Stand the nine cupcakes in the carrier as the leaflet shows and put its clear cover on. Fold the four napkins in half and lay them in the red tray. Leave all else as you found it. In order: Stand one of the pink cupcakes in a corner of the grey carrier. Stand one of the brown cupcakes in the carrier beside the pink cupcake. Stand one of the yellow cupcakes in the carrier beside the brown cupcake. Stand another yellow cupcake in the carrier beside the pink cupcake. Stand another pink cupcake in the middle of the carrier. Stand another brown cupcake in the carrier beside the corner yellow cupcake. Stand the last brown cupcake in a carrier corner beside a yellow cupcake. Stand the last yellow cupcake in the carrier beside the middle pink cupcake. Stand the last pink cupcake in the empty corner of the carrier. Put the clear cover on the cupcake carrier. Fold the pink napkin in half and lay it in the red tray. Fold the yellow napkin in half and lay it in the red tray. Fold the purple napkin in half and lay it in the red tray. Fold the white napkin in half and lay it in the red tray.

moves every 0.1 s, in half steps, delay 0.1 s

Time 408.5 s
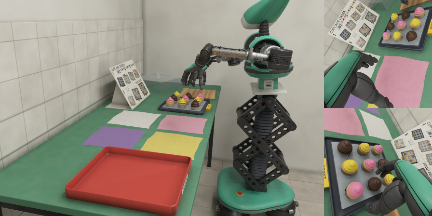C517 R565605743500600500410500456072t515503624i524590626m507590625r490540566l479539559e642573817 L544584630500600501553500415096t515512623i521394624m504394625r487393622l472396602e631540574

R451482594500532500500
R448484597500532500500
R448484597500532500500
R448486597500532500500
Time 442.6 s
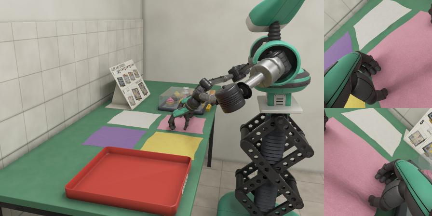C517 R539639664498600494401499516043t515518624i521576625m504576625r488577622l472579609e626585724 L526640617502600507594501466045t515483624i521423625m504424625r488423622l472421609e567571523

Rt500495500 Lt500499501
Rt500496500 Lt500499500
R500502500m500502500
Rt500498500 L497502499
R500504500t500499500 L497504499t501500499
R500506500 L498506501
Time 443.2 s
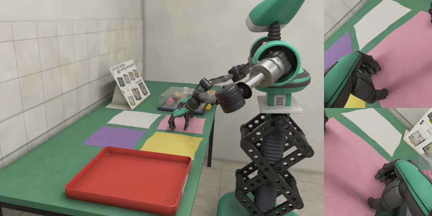C517 R539639664498600494401499516047t515515625i521577625m504578625r488577622l472579609e626585724 L526640617502600507594501466045t515483625i521423625m504424625r488423622l472421609e567571523

Rt500502500i500499500m500501500r500497500l500497500
Rt500507499i500496500m500498500r500494500l500495500 Lt500499500
Rt501511499i500495500m500497500r500495500 Lm500496501
R498506501
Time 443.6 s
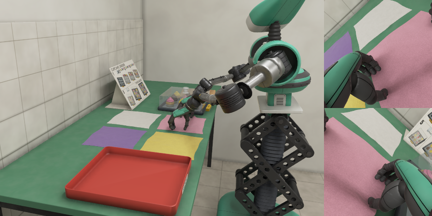C517 R539639664498600494401499516045t515516624i521574625m504578625r488573622l472575609e626585723 L526640617501600507594501466045t515484624i521423625m504424625r488423622l472421609e567571524

Rt500506500m500496500r500498500l500498500
Ri500498500m500496500r500497500l500497500
Rt500506499i500496499m500495500r500496500l500496500 Lt500497500i500502500m500501500r500504500l500504500
Rt501519495i500490497m500491498 Lt500495500i500504500m500504500r500505500l500506500
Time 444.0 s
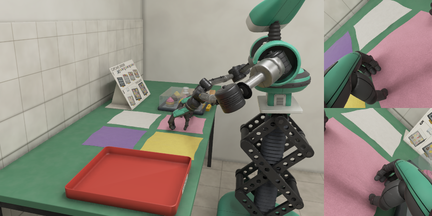C517 R539639664497600494401498516036t516523624i521571625m504576625r488570622l472572609e626585723 L526640617501600507594501466045t515483624i521423625m504424625r488423622l472421609e567571524

Rt503532489i500483495m500487497r500497500l500497500 Lr500505500
Rt503532487i499483495m500486497 Li500504500m500504500r500505500l500505500
Ri499487496m500488497r500496500l500496500 Lt500495500i500504500m500505500r500505500l500505500
Rt501512494i499489497m500491498r500495500l500495500 Lt500495500r500505500l500505500
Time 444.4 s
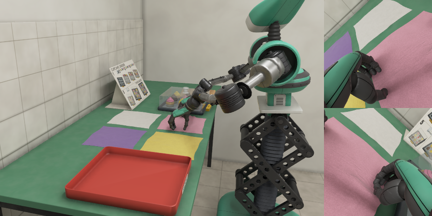C517 R539640664498600494401499516000t517551616i520558622m504563622r488566622l472568609e626585723 L526640617502600507594501466040t515482624i521429625m504426625r488430622l472429609e567571524

Rt498481509i501506503m500503503r500498500l500497500 Lt500494500i500504500m500505500r500505500l500505500
Rt498484509i501503503m500502504r500495500l500495500 Lt500494500m500505500r500505500l500505500
Rt499488507i501502502m500501503r500494500l500495500 Li500503501m500505500r500505500l500505500
Rt500499502i500499501m500499502l501495500 Lt500493500i500503501m500505500r500505500l500505500
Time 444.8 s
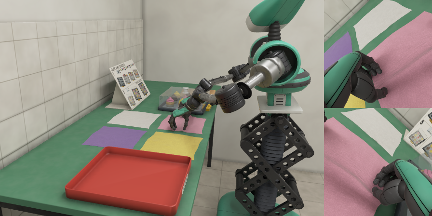C517 R539639664497600494401499516007t515539623i521561625m504561624r488562622l472562609e626585723 L526640617501600507594501466033t515479625i521432625m504429626r488436622l472435609e567571524

Rt500501501i500496500m500497501r500494500l501494500 Lt500493499i500504500m500501499r500505500l500505500
Rt500502501i500496500m500497501r500494500l500495500 Lt500493500i500507500r500505500l500505500
R500500500t500503500i500496500m500496500r500494500l500495500 L500500500500500500500t500495500i500507500r500505500l500505500
Rt500504500i500496500m500501500r500494500l500495500 Lt501498500r500505500l501505500
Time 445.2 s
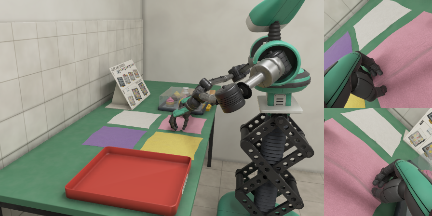C517 R539639664497600494401498516004t515539625i521557625m504560625r488555622l472556609e626585724 L526640617502600507594501466027t514475625i521438626m504430625r488442622l472440609e567571524

Rt500505500i500496500m500501500r500494500l500495500 L496500500i500507499r500505500l501505500
Rt500504500i500495500r500494500l500495500 Li500507499r500506500l500505500
Rt500505500i500495500l500496500 Li500506500m500499501r500506500l500505500
R498500501t500495500i500504500m500498500r500509499l500506500 L500498500t500500499i500490501m500502501r500487500l499492501
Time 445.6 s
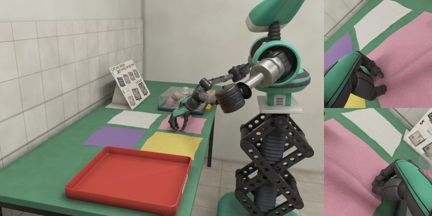C517 R539639664498600494401499516000t515543625i521554626m504559625r487548622l472551609e626585724 L526640617501600507594501466022t515474625i521446625m504430625r488448622l472446609e567571524

R499496503503500501500t500484498i500511500m500504500r500516499l500515500 L498494501498502501500t500502499i500484500m500500501l500482500
R499490503504498500500t500478497i500516499m500510500r499523501l500521500 L498488501496504500500t500502500i500484500
R501484502504498500500t500480498m500511500r500513500 L501484502496504500500i500492499r500491500
R502482503503498498500t500491500r500508500 L503484501496504500500i500497500r500494500l501495500
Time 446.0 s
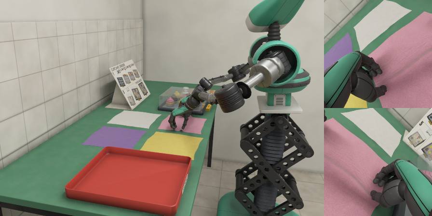C517 R539638664498600496401499516023t515528623i521565626m504565625r487566622l472566610e626585724 L525638617501600505594501465030t515476624i521431626m504430626r488435622l472431609e566571524

R504484502503498498500t500499501l501504500 L503486501497504502500
R503486501503498498500 L501486502497504502500
L500492500
R500496500502500499500
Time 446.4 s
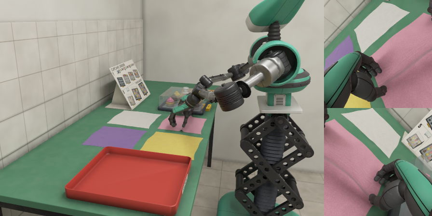C517 R540635665499600498401499514032t515523624i521570625m504570625r487570622l473573610e625584724 L525635618500600502593501462031t515476625i521430626m504430626r488430622l473427610e566569524

hold
hold
Rt500499500i500502500m500501500r500502500l500501500
Rt500493500i500507500m500507500r500507500l500507500 Lt500506500i500495500m500495500r500494500l500494500
Rt500488500i500512500m500512500r500512500l500512500 Lt500511500i500489500m500489500r500489500l500490500
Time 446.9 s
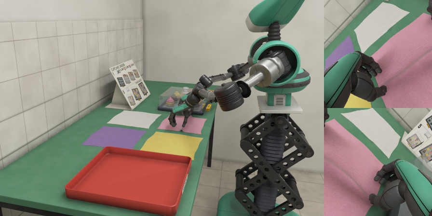C517 R540635665500600498401500515032t515523624i521571625m504571625r487571622l473573610e625584724 L525635617500600502593501462032t515476625i521430626m504430626r488429622l473427610e566569524

R500500500t500483500i500516500m500516500r500514500l500516499 Lt500516500i500484500m500484500r500487500l500484499
Rt500482500i500518500m500518500r500517500l500515497 Lt500518500i500482500m500482500r500485500l500486498
Rt500481500i500518500m500518500r500519500l500514496 Lt500519500i500482500m500482500r500482500l500486497
Rt500483500i500517499m500518500r500519500l500514494 Lt500519499i500484499m500482499r500480499l500488495
